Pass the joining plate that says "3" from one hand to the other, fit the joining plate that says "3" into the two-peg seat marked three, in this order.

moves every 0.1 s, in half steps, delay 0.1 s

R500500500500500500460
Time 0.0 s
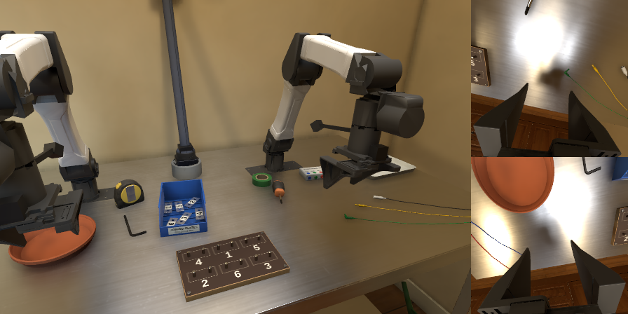C522 R424574344502600501594498534075 L562575393498600499594502534075

R504496501497502500460
R513492503490504502461
R531490513489508504500
R553492526488514505500
R579494545485522506500
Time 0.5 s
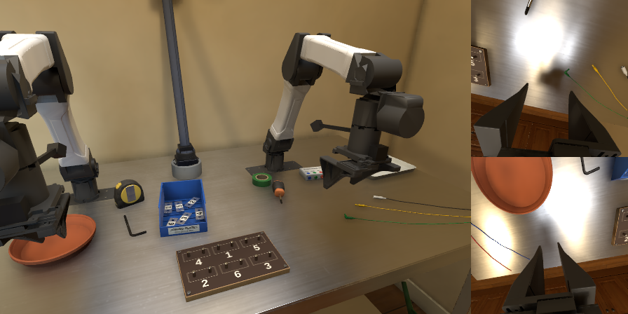C522 R426574345501600501595499532030 L562575393498600499594502534075

R602494562483530504500
R614498579481540505500
R622502591479548503500
R626508605476556501500
R626512618473562498500
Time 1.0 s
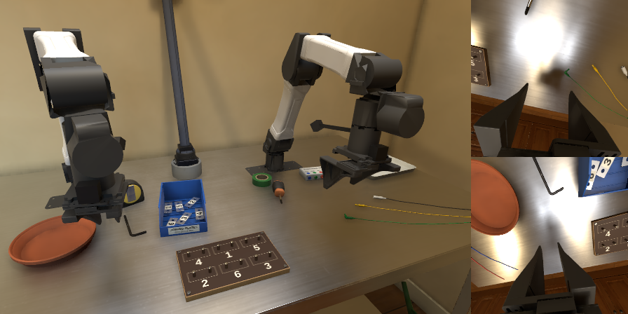C522 R445576360496600497598504521030 L562575393498600499594502534075

R619516626471566494500
R609516628469568490500
R593514617469566487500
R574510598472564484500
R558506572474556484500
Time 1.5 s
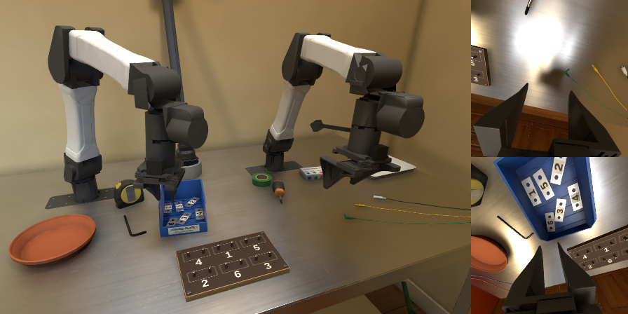C522 R464580387493599488600506494030 L562575393498600499594502534075

R541502547477546484500
R531498526482536485500
R521496510
hold
hold
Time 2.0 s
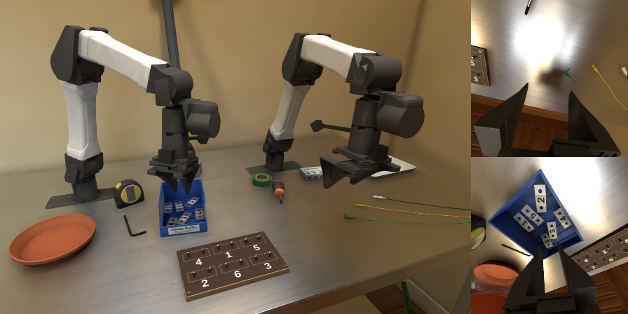C522 R469582397494598482597501474030 L562575393498600499594502534075

R509492495
hold
hold
R507492498492502494500
hold
hold
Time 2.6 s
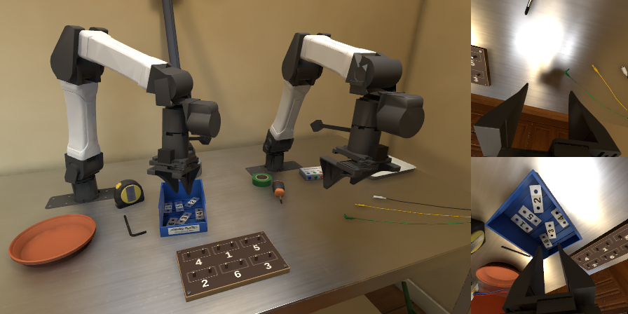C522 R470582397494598481596500471030 L562575393498600499594502534075

R506510508501502496500
R508528515507502498500
R509546518508502499500
R512558517510502498500
R516570516508502496500
R517576514
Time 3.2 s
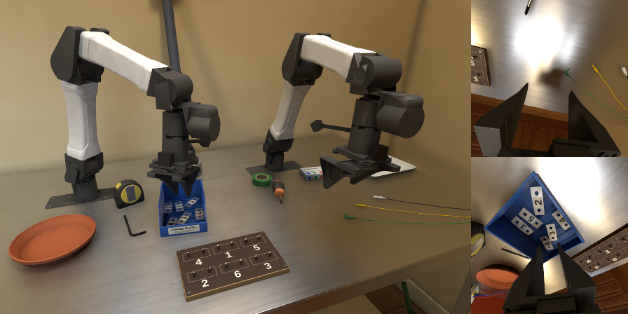C522 R470586398494598483595501470030 L562575393498600499594502534075

R517570511
R518558510504502493500
R518544507
R518534507
hold
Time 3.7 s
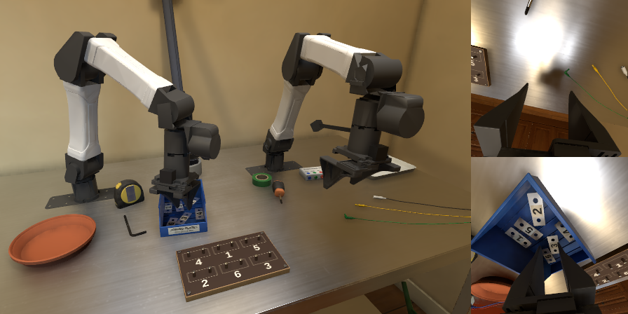C522 R470594399494599485595501470030 L562575393498600499594502534075

R512522507503502497500
hold
hold
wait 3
R500520500500502503500
R498522493495502506500
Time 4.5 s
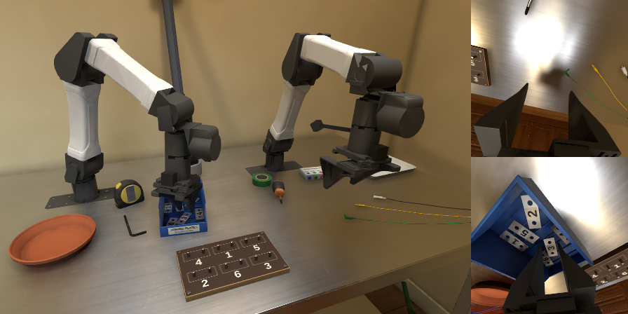C522 R471595399496599484595499469030 L562575393498600499594502534075

R496526492
R498528490494502508500
R498530490
R499530492495500506500
R501530493495500506500
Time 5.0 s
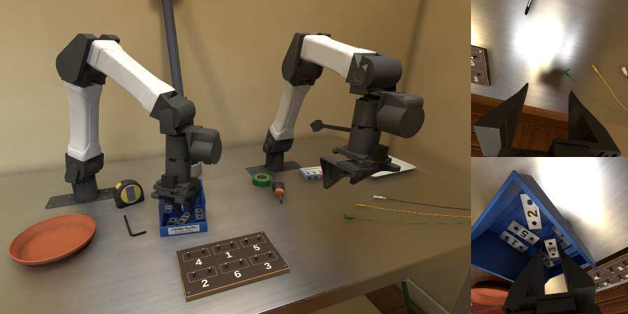C522 R470597398494598483595501469030 L562575393498600499594502534075

R501528493
R499526494
hold
R502522494
R502522494495500503496
hold
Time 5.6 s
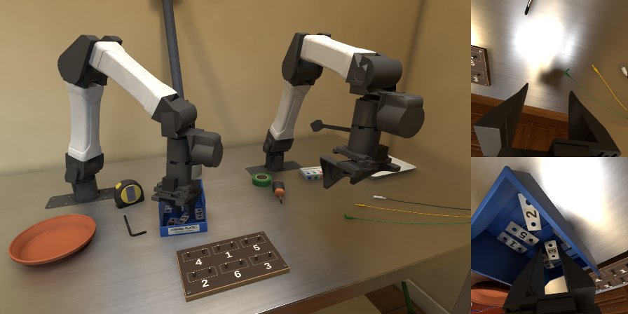C522 R470598398492598483595502469030 L562575393498600499594502534075

R502522494495500503496
hold
R502522494495500503496
hold
R502522494495500503496
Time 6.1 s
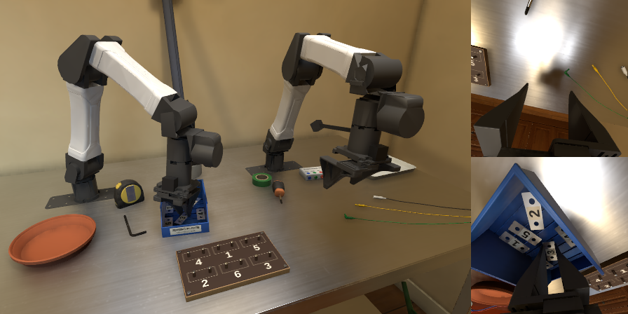C522 R470598398492598483595502469019 L562575393498600499594502534075

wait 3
R502496494494500501500
R504472493494500498500
R502452494
R504432493
R508408494498498490500
R514388493503496481500
R532376487503490466500
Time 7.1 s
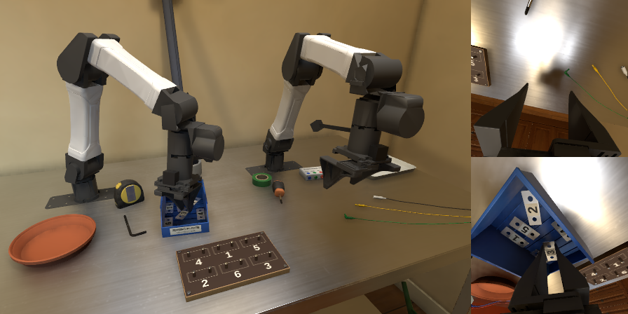C522 R471593397493598482595501469019 L562575393498600499594502534075

R550372484501484452500 L498498499500500500491
R558380481500476440500 L494482492493494502500
R564386480497468432500 L484466482485488506500
R577378473489460420500 L469452472478478513500
R588366467479454410500 L449436458471466522500
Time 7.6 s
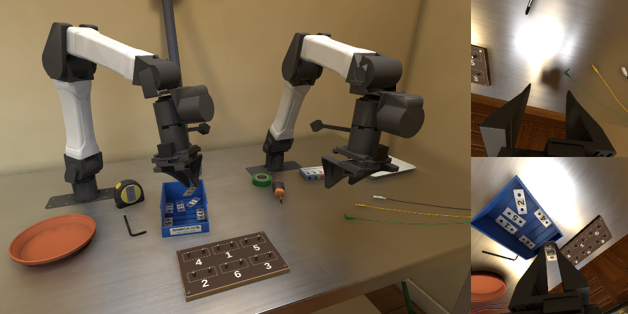C522 R478574394520596482594476477019 L561575393497600499594503535066

R585354464467450405500 L424414442463456535500
R579344465459448403500 L402392431457446548500
R582338461453452403500 L383368428457440561500
R589334459450456404500 L370348431460436573500
R608334449456464403500 L367330438465436583500
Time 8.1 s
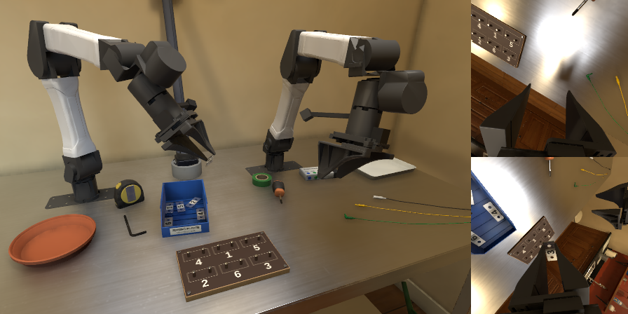C522 R490551387567571478573432504019 L550565384481596480579527555066

R621336442464468402500 L369314448471438591500
R622346441471470403500 L377300460480444595500
R620364441473468407500 L382290472485450599500
R604372451475466409500 L394288487492460597500
R582368461472464409500 L405294504497470594500
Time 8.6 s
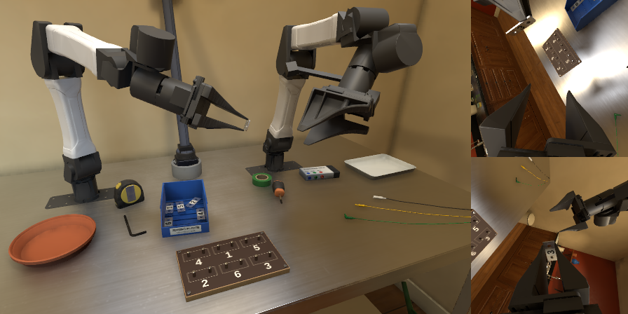C522 R509532376594528482532409526019 L531539376451576457536562569066

R556368477466462409500 L423314511499478582500
R533376489464458412500 L439342520500486568500
R509396502459456419500 L454376521500492552500
R490422512455456426500 L466404519499496538500
R475446521455458436500
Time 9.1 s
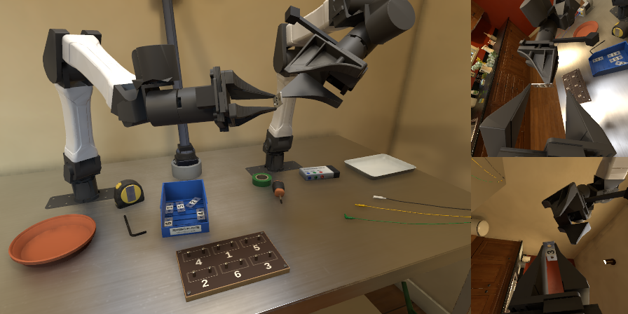C522 R519519370599484499486409540019 L521516377431553451500568573066

R467464527456464447500 L481444513
R466474529461470457500
R467482527466476466500
R472484521472482474500
hold
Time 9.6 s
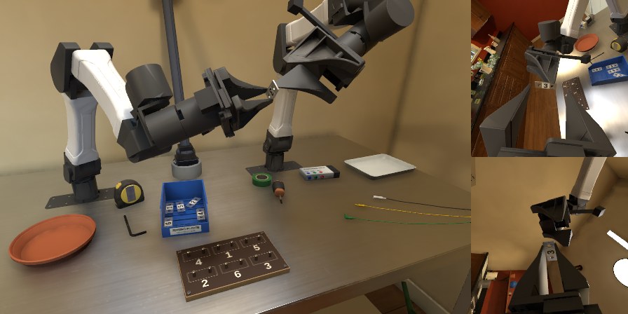C522 R516517373591463520458424550019 L520513377427549452494566575066

hold
hold
hold
hold
hold
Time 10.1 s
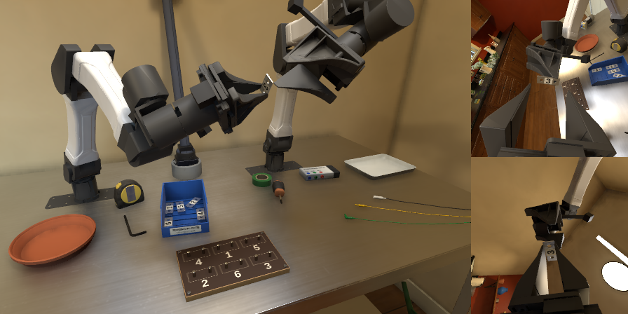C522 R514516375588459525453429553019 L520512377427549452494566575066

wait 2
R500502497498498499500 L487474510492502504500
R501502498500500500500 L484484507495502506500
R500502500 L479490503496502507500
L474496497499502507500
L473506488501498506500
L473510480500496503500
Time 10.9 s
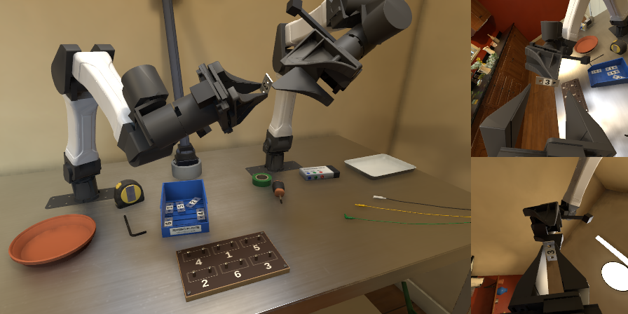C522 R514515375588459525452430553019 L518514376426548453493565576066

L473512480500494500500
L475508479498494499500
L479500485496494499500
L483496489496494499500
L487492494
